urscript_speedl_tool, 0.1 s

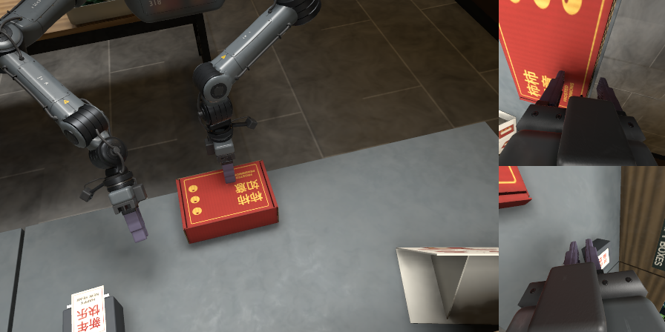R -328 864 502, 26 73 -63, 16 -68 -72, 16. L -132 925 735, 3 98 -17, -21 18 96, 64. Base. Camera 1861, -6 78 63, 100 8 0

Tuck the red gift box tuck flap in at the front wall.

speedl(in_tool([-0.224, -0.012, 0.012, -0.50, -0.09, -0.08]), a=5) # right
rq_move(174) # right
speedl(in_tool([0.000, 0.000, 0.000, 0.00, 0.00, 0.00]), a=5) # left
rq_move(73) # left
set_base([0.000, 0.000, 0.00])
